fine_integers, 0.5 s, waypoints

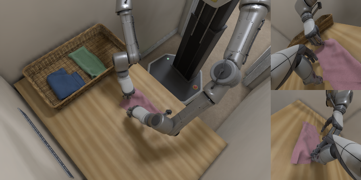R 647 120 30, 5 -2 -100, 24 97 0, 0, tips 17 44 135, 27 54 136, 6 50 135, -11 52 132. L 684 265 42, 2 -10 -99, -21 97 -10, 58, tips 12 -11 134, 25 -85 135, 7 -85 135, -12 -86 131. Base. Camera 967 523 1089, -31 -34 -89, -80 59 6
64745,12019,3030,3680,30678,-164,0,1746,4446,13493,2661,5392,13566,596,5036,13490,-1128,5178,13161,68354,26490,4233,-3388,31057,-1591,5807,1205,-1072,13397,2452,-8495,13516,675,-8502,13550,-1161,-8571,13120,0,0,0

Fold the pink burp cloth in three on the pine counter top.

65034,12116,3724,3636,30391,-75,0,1937,6499,12711,2266,4252,13086,570,4585,13231,-1129,5193,13144,69385,26937,7237,-4185,31130,-1633,5368,1281,-1522,13392,2448,-8485,13514,670,-8482,13544,-1156,-8559,13118,3,-4,-3
